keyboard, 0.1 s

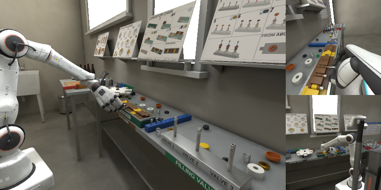R -114 320 892, 61 74 28, 42 -1 -91, 0, tips 25 51 154, 26 80 157, 10 64 89, -13 60 80, -31 59 72. Base. Camera 364, 0 25 97, 100 -1 0

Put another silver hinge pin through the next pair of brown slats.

> z2 thumb 0 -1 0
